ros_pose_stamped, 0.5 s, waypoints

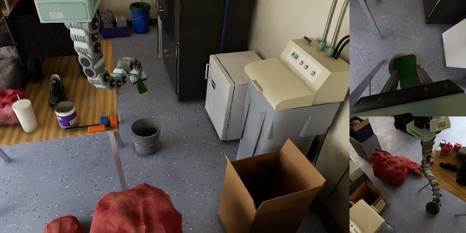R 533 -235 618, 27 -14 -95, 26 -94 21, 52. Base. Camera -1277 -349 1826, 77 -6 -64, -7 -100 1
pose: {position: {x: 0.5329, y: -0.2353, z: 0.6175}, orientation: {x: 0.978, y: 0.145, z: 0.122, w: 0.091}}
gripper: {position: 0.0518}
base: {forward: 0.0000, left: 0.0000, turn_left: 0.000}

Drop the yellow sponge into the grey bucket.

pose: {position: {x: 0.5267, y: -0.2364, z: 0.5557}, orientation: {x: 0.978, y: 0.145, z: 0.122, w: 0.091}}
gripper: {position: 0.0505}
base: {forward: 0.0000, left: 0.0002, turn_left: 0.000}
